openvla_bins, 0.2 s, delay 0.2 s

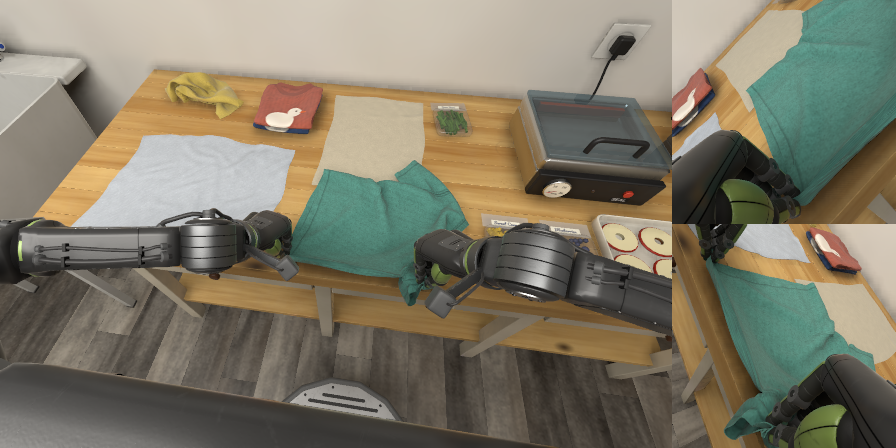R 158 97 545, 4 61 79, -45 -69 56, 0, tips 14 43 124, 23 53 127, 3 48 126, -13 47 121, -28 49 110. L -109 59 621, 1 55 83, -38 77 -51, 0, tips 17 -45 125, 21 -57 127, 4 -45 125, -12 -47 122, -28 -49 110. Base. Head 8 56. Camera 1427, 0 -55 -83

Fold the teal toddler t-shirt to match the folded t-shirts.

128 125 125 129 128 129 0 128 128 128 128 128 128 128 128 128 128 128 128 128 128 128 128 125 127 128 128 128 0 128 128 128 128 128 128 128 128 128 128 128 128 128 128 128 128 128 128 128 128
